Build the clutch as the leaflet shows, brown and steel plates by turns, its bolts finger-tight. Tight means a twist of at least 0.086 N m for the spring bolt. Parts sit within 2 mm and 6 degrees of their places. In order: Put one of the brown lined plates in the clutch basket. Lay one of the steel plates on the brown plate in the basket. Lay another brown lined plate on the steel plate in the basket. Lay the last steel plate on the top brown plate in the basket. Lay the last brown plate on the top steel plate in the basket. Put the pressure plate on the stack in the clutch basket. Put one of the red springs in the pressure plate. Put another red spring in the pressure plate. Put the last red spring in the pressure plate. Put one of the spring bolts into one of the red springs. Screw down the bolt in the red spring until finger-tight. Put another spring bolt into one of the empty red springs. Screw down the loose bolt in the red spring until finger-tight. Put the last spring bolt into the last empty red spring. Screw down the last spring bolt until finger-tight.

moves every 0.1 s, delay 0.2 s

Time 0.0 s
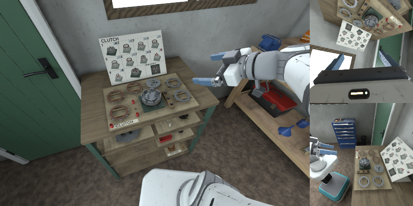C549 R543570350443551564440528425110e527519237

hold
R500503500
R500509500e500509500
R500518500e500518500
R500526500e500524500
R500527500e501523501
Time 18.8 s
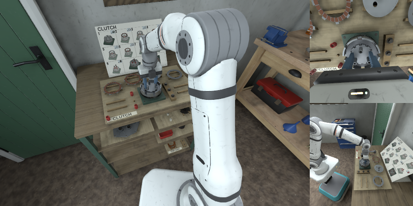C549 R495624387500600500594500534045e526528309

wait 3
R500489500
R499479501
R497473503
R494477506
R487489515500501500500
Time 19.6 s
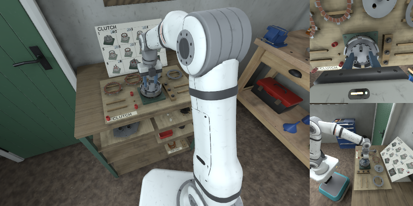C549 R495620388500600500594500534045e526527308

R479502523500501500503
R470512533
R463515539500501500500
R460516542
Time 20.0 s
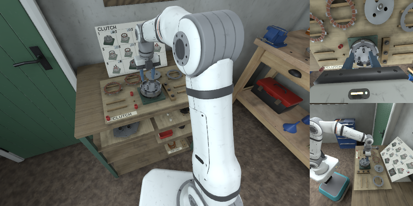C549 R490615393500600500594500533045e524530311

R461517542
R466516537500501501500
R472515530
R482517519
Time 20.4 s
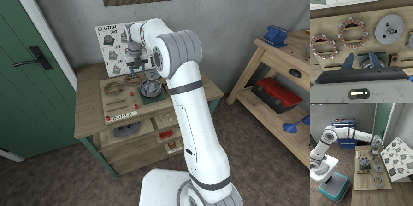C549 R475621409501600499595500533048e514545327

R490520510501500500500
R497515503
hold
R500501500
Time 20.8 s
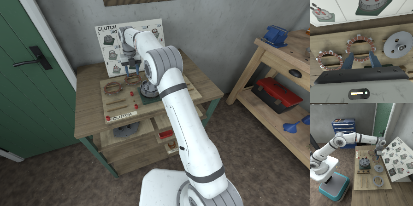C549 R466628417500600499595500532048e508558335

hold
hold
hold
hold
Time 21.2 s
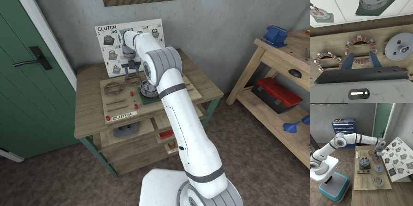C549 R466630418500600500595500532048e507558336

hold
R500504499
R500509498500499500500
R500513498
R499512499
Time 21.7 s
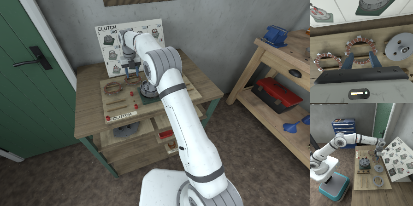C549 R466631417500600500595500532048e508558336

R500509500
R500504500500500500512
R500501500
hold
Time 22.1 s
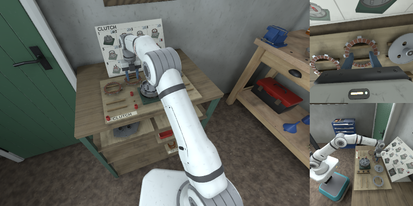C549 R466635417500600500595500533048e507559336

hold
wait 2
R501491499
R502481498
R508472492
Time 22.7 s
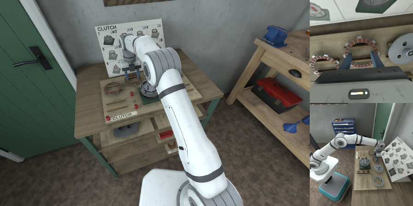C549 R466636417500600500595500533057e507559336

R514469485
R521465478
R525462472
R530465468500499500500
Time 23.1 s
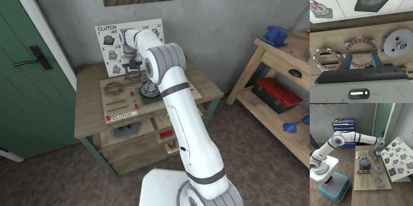C549 R469627414500600500595500533057e510553332

R533471464
R535482462
R535491461
R532498466
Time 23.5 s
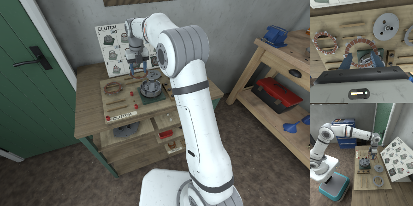C549 R480613402500600500594500533057e518537319

R526501473
R516509483
R508515491
R503513497
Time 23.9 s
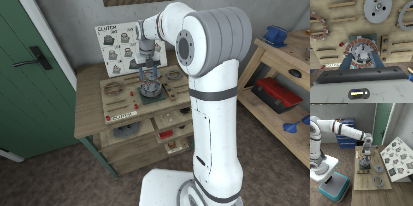C549 R493611389500600500594500533057e526527306

R501506499
R500501500500499500500
hold
hold
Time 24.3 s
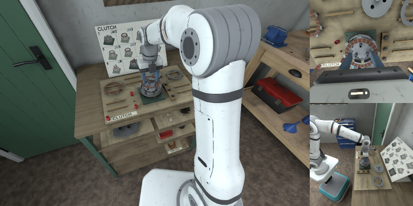C549 R495616386500600500594500533057e527526305

hold
hold
R500507500
R500515499
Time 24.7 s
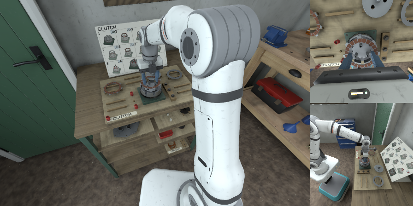C549 R495616387500600500594500534057e527526305

R500520499
R500518500
R500512500
hold
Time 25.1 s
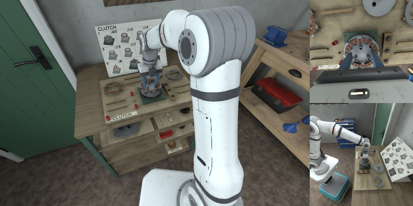C549 R495621386500600500594500534057e526527307

hold
R500500500
hold
hold
hold
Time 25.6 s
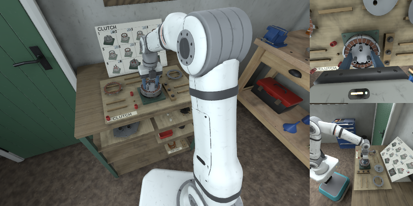C549 R495624386500600500594500534057e526528308

R500500500500500500497
hold
hold
hold
hold
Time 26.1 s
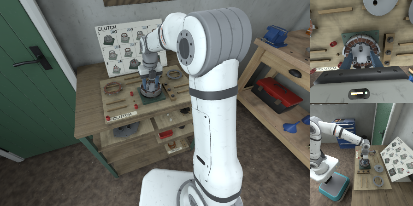C549 R495624387500600500594500534054e526528308

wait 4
R500490500
R501480500
R502473501
R504475505500501500500
R510485512
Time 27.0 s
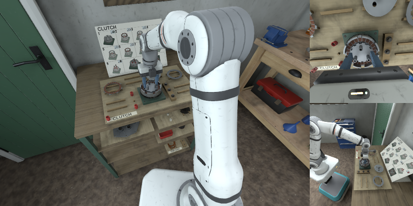C549 R495622387500600500594500534054e527527307

R517497520500502500484
R525506529500502500500
R531509537500503500500
R535511541500503500500
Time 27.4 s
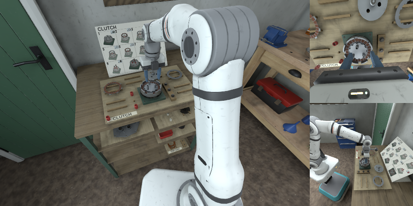C549 R499614391500600500594500533053e528527308

R536511542500503500500
R536511542500503499500
R536511542500503499500
R536512542501503500500
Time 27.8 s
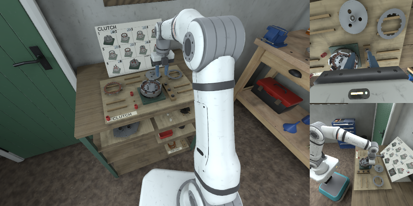C549 R512618406500600499596501529038e531534320

R534511541501503500500
R530510535
R523511528500502500500
R515515516
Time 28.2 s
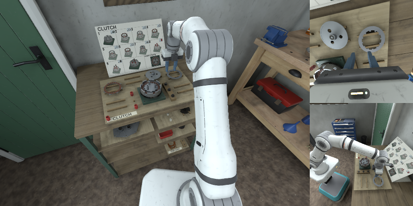C549 R526622423500600500597500525038e536546334

R507518508501501500500
R502514502
R500506501
hold
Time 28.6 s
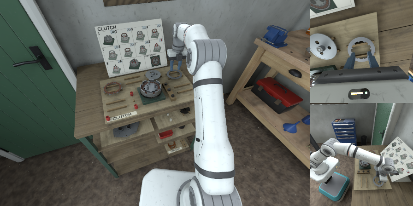C549 R532628431500600499597500523038e539554341

hold
hold
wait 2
R500502499500497500500
R500503499500494500500
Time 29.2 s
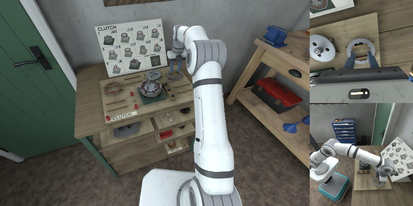C549 R532630432500600500597500523038e539554341

R499505500500491500500
R498506500500489500500
R498511500500491500500
R499513500500495500500
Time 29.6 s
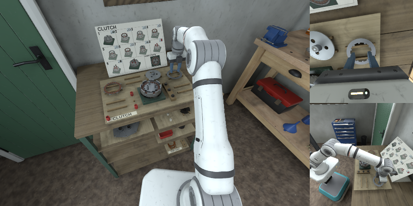C549 R532632432500600500595500532038e539554341

R500510500500498500500
R500505500500499500512
hold
hold
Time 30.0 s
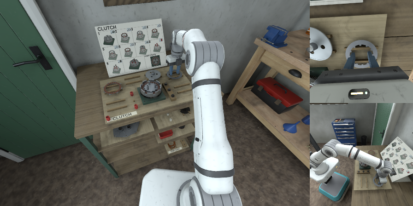C549 R532636432500600500592500538038e539555342

hold
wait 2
R499490499
R498481497
R491475490
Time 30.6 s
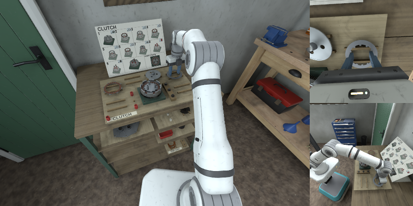C549 R532636432500600500592500539048e539556342

R484477481500501500500
R475476472
R471474465500501500500
R467473461
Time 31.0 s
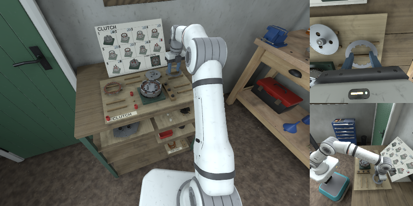C549 R529628428500600500592500538048e537550338

R466473460499501500500
R465474460499501500500
R465477459
R464484458500501500500
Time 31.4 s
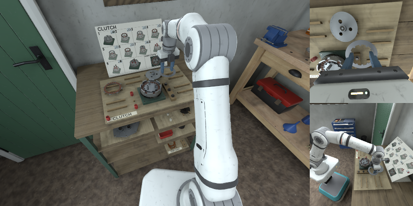C549 R516618413500600500593500537048e533538325

R465490458
R469496463499501500500
R475501470
R483509481
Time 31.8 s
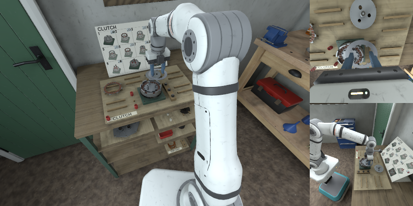C549 R503611397500600500593500536048e529529311

R491515489
R497513496
R499507499
hold
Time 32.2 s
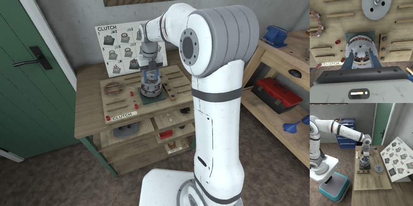C549 R495614388500600500594500535048e527526306

hold
hold
R501507500500501500500
R501514500
R500520500
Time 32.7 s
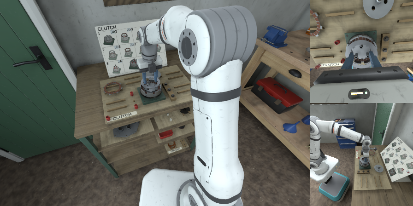C549 R495616387500600499594500535048e527527306

R500518500
R500513500
R500506500
hold
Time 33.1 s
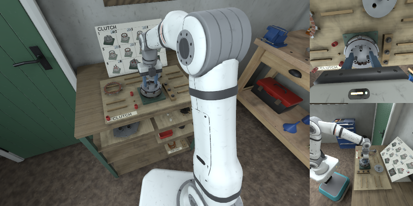C549 R495622387500600499594500534048e526528308

hold
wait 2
R500499500501500500497
hold
hold
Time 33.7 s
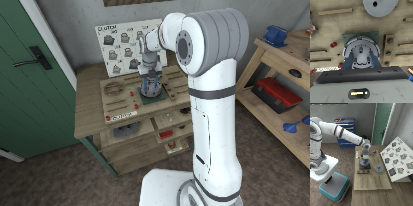C549 R495624387500600499594500534048e526528309

hold
hold
hold
hold
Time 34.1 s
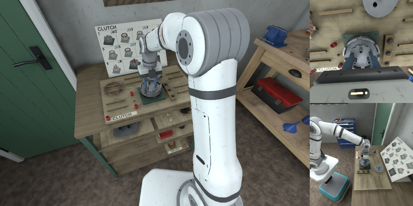C549 R495624387500600500594500534045e526528308

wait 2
R500491500
R500481500
R498474500
R494476501500499500500
R485485503500497500500
R475496504499495500503
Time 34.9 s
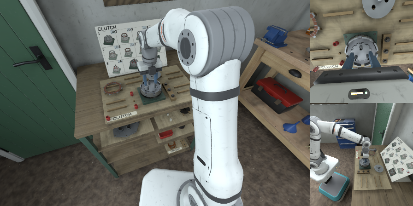C549 R495618388500600500594500534045e526527307

R463505506499493500500
R454509508500491500500
R448510510501490500500
R446511510500490500500
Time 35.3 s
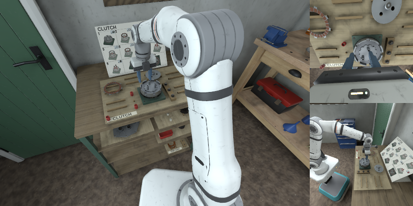C549 R486615389500600499592500540048e522529309

R446511510500490501500
R446511509500490501500
R447510509500490501500
R448511509500490500500
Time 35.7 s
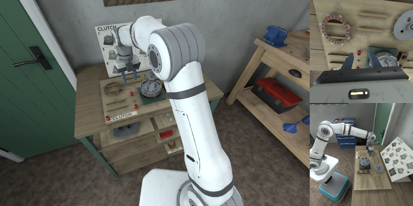C549 R465619392501600500585500552048e511537316

R456511508500491500500
R465512506501493500500
R479515504501496501500
R489518502
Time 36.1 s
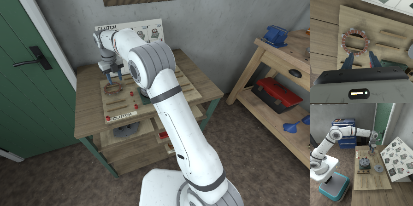C549 R444623396501600499577500563048e499549323

R497513501
R499506500
hold
hold
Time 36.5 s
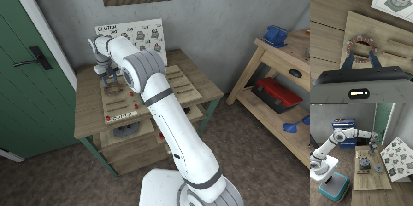C549 R438629397500600500575500566048e495555325

hold
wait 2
R501505499500499500500
R501510498
R501514498
